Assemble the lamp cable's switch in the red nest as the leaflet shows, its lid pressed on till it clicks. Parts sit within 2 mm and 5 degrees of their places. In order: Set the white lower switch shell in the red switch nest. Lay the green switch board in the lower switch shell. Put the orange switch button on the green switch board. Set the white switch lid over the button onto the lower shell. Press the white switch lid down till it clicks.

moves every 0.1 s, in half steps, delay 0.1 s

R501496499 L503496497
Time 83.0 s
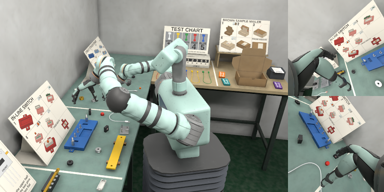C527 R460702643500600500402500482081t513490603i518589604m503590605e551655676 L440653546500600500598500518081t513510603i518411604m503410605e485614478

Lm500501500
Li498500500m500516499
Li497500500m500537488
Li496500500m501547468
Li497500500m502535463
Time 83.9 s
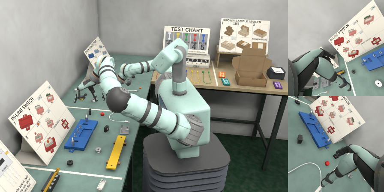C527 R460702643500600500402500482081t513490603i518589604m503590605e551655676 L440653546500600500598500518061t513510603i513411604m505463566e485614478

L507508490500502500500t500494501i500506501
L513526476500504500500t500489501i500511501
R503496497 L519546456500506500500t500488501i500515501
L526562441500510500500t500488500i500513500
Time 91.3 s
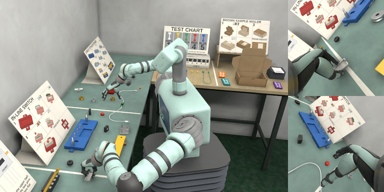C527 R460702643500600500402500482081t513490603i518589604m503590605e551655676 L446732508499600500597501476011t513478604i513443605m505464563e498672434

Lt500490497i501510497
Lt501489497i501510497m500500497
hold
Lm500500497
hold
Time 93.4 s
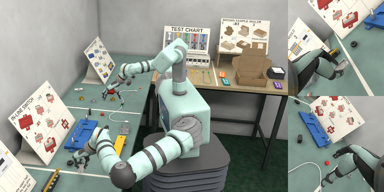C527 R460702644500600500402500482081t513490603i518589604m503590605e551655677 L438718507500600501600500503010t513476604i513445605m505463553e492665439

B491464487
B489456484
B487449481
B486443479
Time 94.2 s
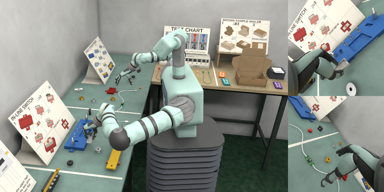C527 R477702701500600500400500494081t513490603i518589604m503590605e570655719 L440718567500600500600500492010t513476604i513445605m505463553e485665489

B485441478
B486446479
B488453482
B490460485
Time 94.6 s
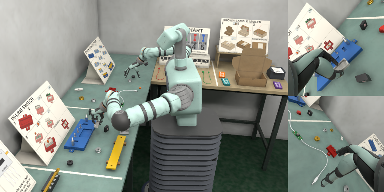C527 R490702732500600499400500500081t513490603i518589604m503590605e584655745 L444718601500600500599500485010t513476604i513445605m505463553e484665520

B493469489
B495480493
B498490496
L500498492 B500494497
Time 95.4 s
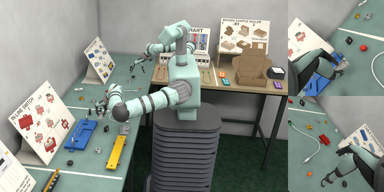C527 R499701752500600501400500505081t513490603i518589604m503590605e594655763 L446718623500600501598500480010t513476604i513445605m505463553e483665545

B501448480
B501442477
B501438475
B502435474
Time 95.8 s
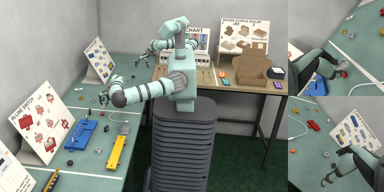C527 R508702782500600500401500512081t513490603i518589604m503590605e603655784 L447718657500600500597500474010t513476604i513445605m505463553e479665572

B502434474
B501436475
B501439476
B502443478
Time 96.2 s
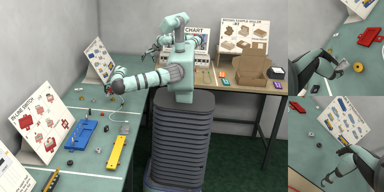C527 R521702816500600499402500520081t513490603i518589604m503590605e616655809 L450718696500600500594500467010t513476604i513445605m505463553e475665608

B502450481
B501459484
B501469487
B501479491
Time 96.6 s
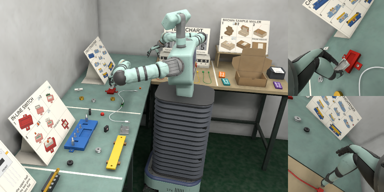C527 R531702837500600499403500525081t513490603i518589604m503590605e627655829 L454718721500600500592500462010t513476604i513445605m505463553e475665636

B500490496
hold
hold
hold
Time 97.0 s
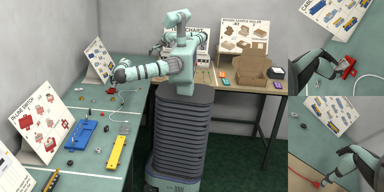C527 R534702843500600500403500526081t513490603i518589604m503590605e630655833 L455718728500600500592500460010t513476604i513445605m505463553e475665643

hold
hold
hold
hold
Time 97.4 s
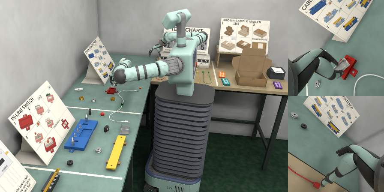C527 R534702843500600500403500526081t513490603i518589604m503590605e630655833 L455718728500600500592500460010t513476604i513445605m505463553e475665644

hold
hold
L487496504500498500500
L474498511500494500500
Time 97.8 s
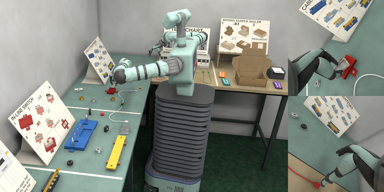C527 R534702842500600500403500526081t513490603i518589604m503590605e630655833 L455718728500600500592500461010t513476604i513445605m505463553e475665643

L474506511500484500500
L481516507500474500500
L491524503501470501500
L497526500501470501500
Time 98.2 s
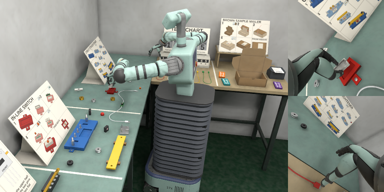C527 R534702843500600500403500526081t513490603i518589604m503590605e630655833 L450721730500600500597500474010t513476604i513445605m505463553e474666648

L500526497500480500500
L500524497499490501500
L501516499
L501506499
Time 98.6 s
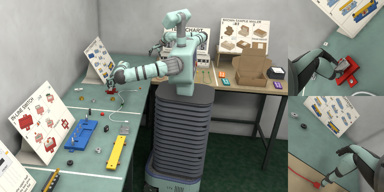C527 R534702843500600500403500526081t513490603i518589604m503590605e630655833 L449727730500600500599500487010t513476604i513445605m505463553e474670653

hold
L501498496
hold
hold
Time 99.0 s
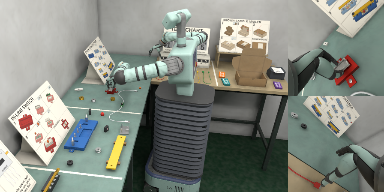C527 R534702843500600500403500526081t513490603i518589604m503590605e630655833 L449727730500600500599500487010t513476604i513445605m505463553e475671653

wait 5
L503498500
L504502501
L503504500
L501506499
L501504499
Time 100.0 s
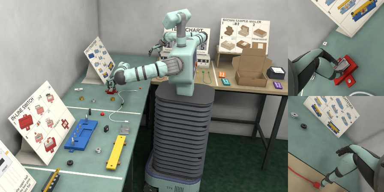C527 R534702843500600500403500526081t513490603i518589604m503590605e630655833 L450728731500600500599500487010t513476604i513445605m505463553e475671653

L501502499t501492498i501507498
Lt500497500i500503500
Lt500501500i500499500
Lt500501500i500499500
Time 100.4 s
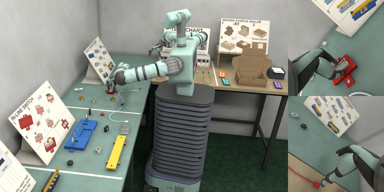C527 R534702843500600500403500526081t513490603i518589604m503590605e630655833 L450729731500600500599500487011t513477604i512444605m505463553e475672654

Lt500502500i500498500
Lt500503500i500498500
Li500498500
Li500498500
Li500498500
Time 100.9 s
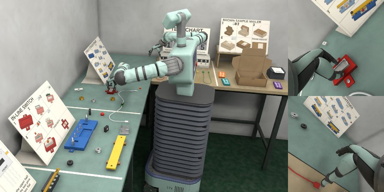C527 R534702843500600500403500526081t513490603i518589604m503590605e630655833 L450729731500600500599500487014t513479604i512442605m505463553e475672654

Lt500502500i500498500
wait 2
Lt501501500
L503494497
L501478496501504499500
L503462492500510500500t500499500i500501500m500501509
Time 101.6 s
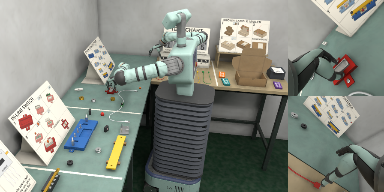C527 R534702843500600500403500526081t513490603i518589604m503590605e630655833 L450729731500600500599500487017t513481604i512440605m505463553e475672653

L510460479500520500500t499496500i500503500
L519464465500528500500i500504500
L521474458500534500500t500496500
L522484457500536500500t501500500i500501500
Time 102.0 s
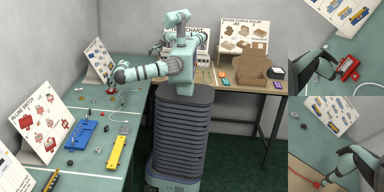C527 R534702843500600500403500526081t513490603i518589604m503590605e630655833 L452722727500600500596500473013t513479604i513442605m505464561e475667646

L521490458500536500500t501496499i501505499m500500499
L519492459501534499500t500501500i500499500m500500501
L519494459501534499500t500497500i501503500m500499500e521482441
L520496461500534500500t500494499i501506499m500500498e521480447
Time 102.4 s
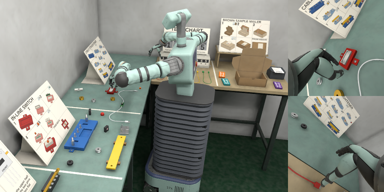C527 R534702843500600500403500526081t513490603i518589604m503590605e630655833 L456719718500600500585500448009t513476604i513445605m505464562e478665631

L519498462500534500500t500491498i501509498
L516498462499536499500t499502501i499498501m500500501
L519498462499536499500
L519498462501536499500
